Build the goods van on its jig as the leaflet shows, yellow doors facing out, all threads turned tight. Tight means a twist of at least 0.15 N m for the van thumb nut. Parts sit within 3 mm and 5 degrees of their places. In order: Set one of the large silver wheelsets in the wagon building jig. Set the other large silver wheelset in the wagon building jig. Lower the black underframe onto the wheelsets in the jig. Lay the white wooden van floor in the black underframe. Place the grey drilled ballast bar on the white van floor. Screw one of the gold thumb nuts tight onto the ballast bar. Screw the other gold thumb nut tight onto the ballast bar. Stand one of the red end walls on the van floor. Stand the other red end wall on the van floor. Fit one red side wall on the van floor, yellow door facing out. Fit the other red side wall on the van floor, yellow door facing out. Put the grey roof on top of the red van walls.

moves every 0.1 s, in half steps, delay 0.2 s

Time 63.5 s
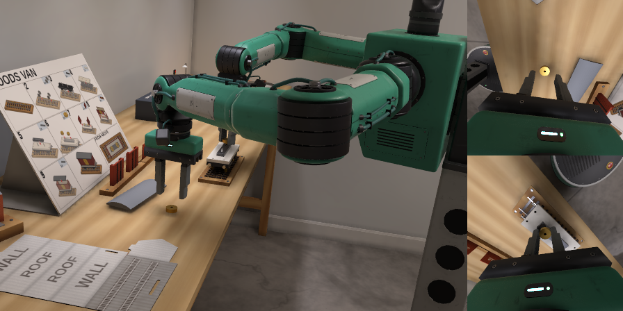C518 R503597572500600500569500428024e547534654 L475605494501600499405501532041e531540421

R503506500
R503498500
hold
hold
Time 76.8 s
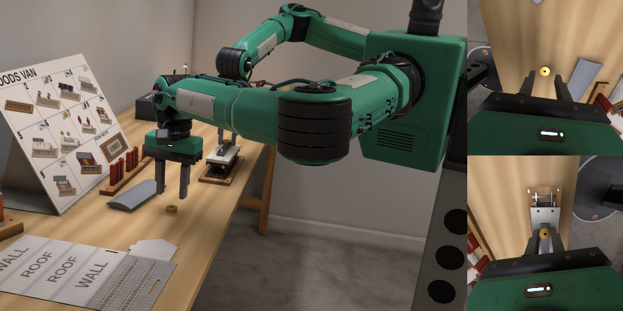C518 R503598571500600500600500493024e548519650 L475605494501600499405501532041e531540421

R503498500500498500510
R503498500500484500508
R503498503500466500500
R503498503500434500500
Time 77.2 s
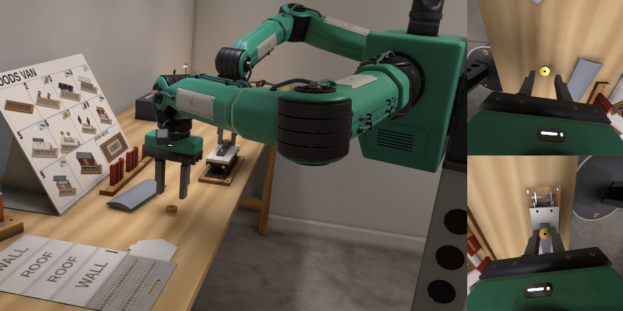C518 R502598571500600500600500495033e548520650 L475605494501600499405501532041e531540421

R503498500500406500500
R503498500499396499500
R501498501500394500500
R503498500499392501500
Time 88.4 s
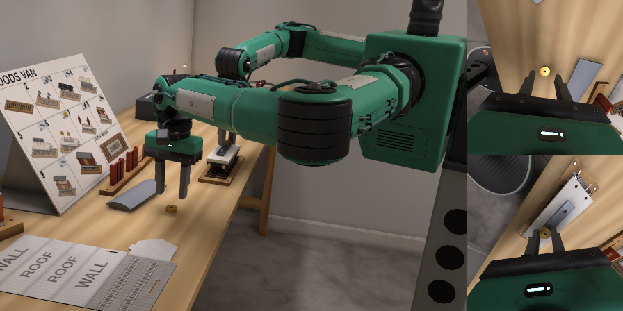C518 R503598572501600500419501442024e547533653 L475605494501600499405501532041e531541421

R501498499500592500500
R501498499500606500500
R503498500501608501500
R503498500501606501500
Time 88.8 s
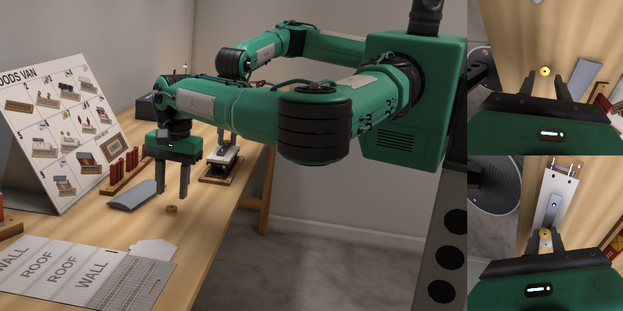C518 R502598572501600500400501495024e547532653 L475605494501600499405501532041e531541421

R501498499500602500500
R501498499499576501500
R503498500500550503500
R503498500500538500500
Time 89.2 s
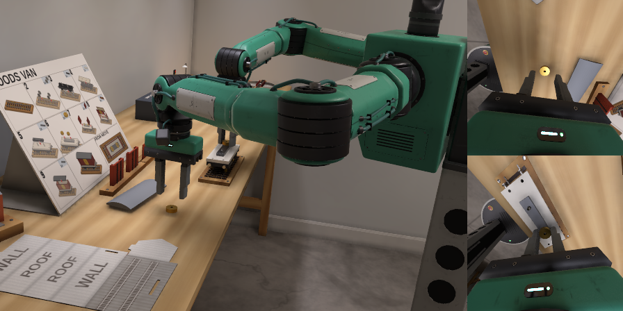C518 R503598572501600500420501560024e547530653 L475605494501600499405501532041e531541421

R501498501500536500500
R501498501500536500500
R503498500500540500500
R503498500500566500500
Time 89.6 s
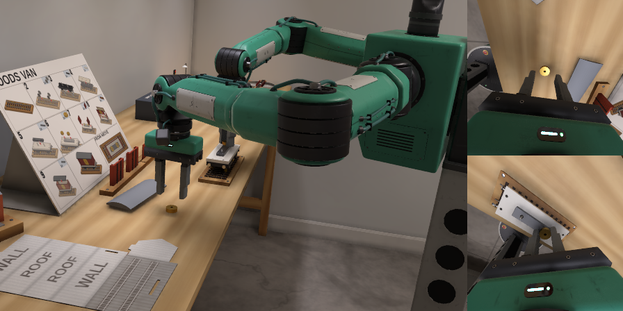C518 R502598572500600500448501586024e547529653 L475605494501600499405501532041e531541421

R504498501501592501500
R504498501501604501500
R503498500500602500500
R503498500500576500500
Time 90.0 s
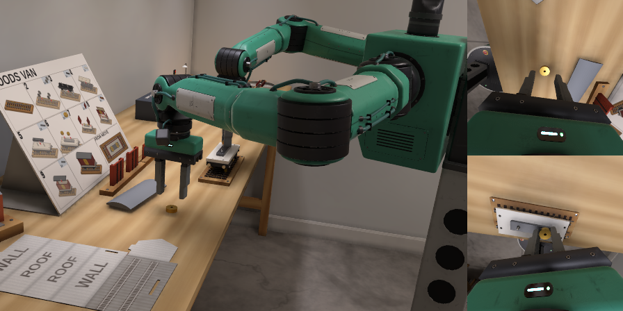C518 R503598572500600500503500600024e547527653 L475605494501600499405501532041e531541421

R503498500500550500500
R503498500500538500500
R503498500500534500500
R503498500500536500500
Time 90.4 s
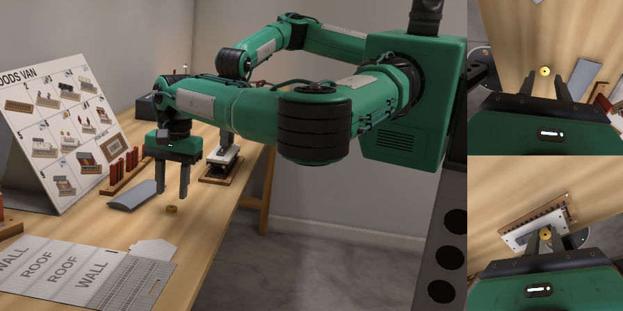C518 R503598572501600499553500585024e547526652 L475605494501600499405501532041e531541421

R503498500500540500500
R501498499501566501500
R501498499501592501500
R503498500500606500500e500480492
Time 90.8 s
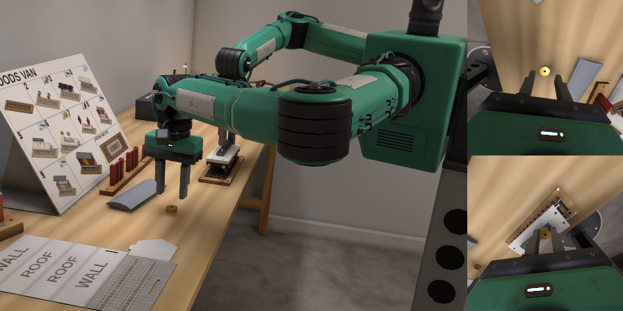C518 R503598572501600499577500564024e547524652 L475605494501600499405501532041e531541421

R503498500500600500500
R503498500500562500500
hold
hold
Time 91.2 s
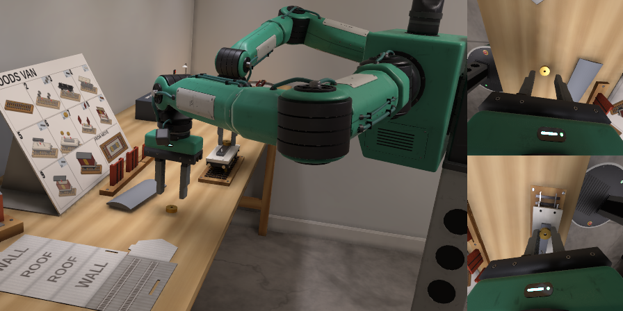C518 R503598572501600500600499496024e547520651 L475605494501600499405501532041e531540421

hold
R503498500500486500510
R503498500499464501508
R503498500499432501500
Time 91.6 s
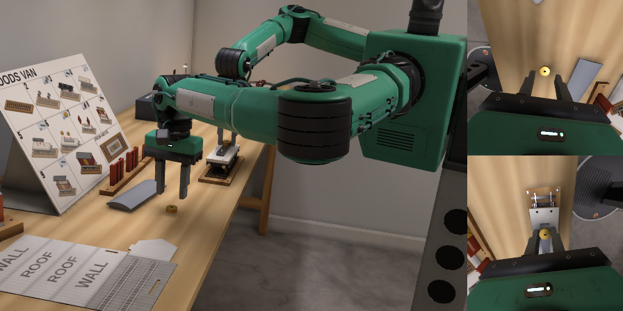C518 R503598572501600500600499494024e547521650 L475605494501600499405501532041e531540421

R501498501500406500500
R501500501500396500500
R503500500500394500500
R504498501500392500500
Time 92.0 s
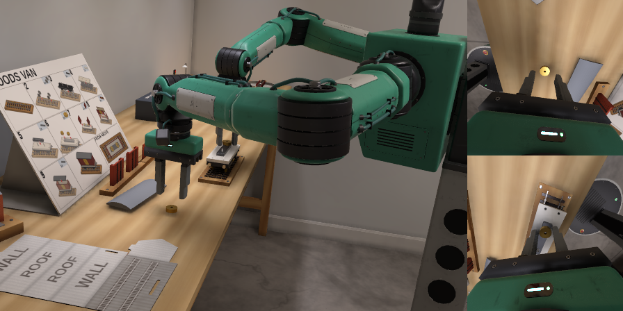C518 R502598572500600500587500549032e547524652 L475605494501600499405501532041e531540421

R504498501500392500500
R503498500500394500500
R501498501499394501500
R501498501497392500500
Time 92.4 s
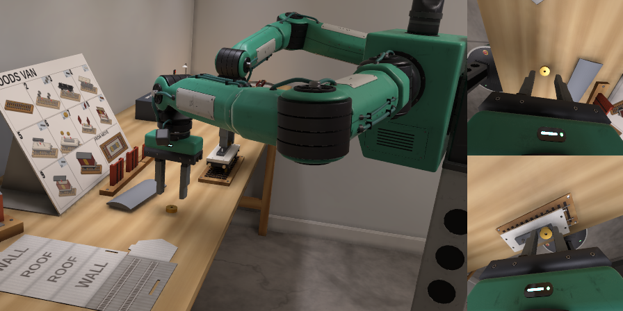C518 R503598572501600500523500597032e547527652 L475605494501600499405501532041e531540421

R503498503499392499500
R504498501500394500500
R503498500500392500500
R503498500500392500500
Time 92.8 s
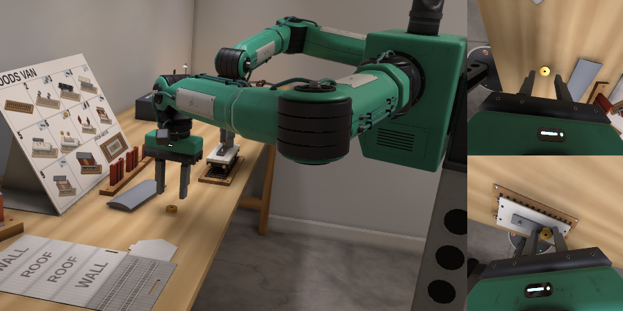C518 R502598572501600500444501583032e547530653 L475605494501600499405501532041e531540421

R501498501499394501500
R501498501499394501500
R504498501500392500500
R503498500500392500500
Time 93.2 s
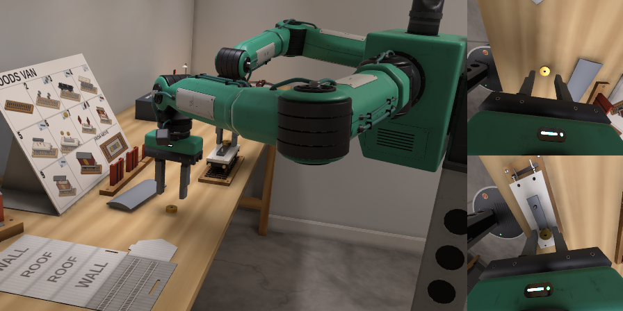C518 R502598572500600500401500515032e547532653 L475605494501600500405501532041e531540421

R503498500500394500500
R503500500500392500500
R501500501499394499500
R503498503499392499500
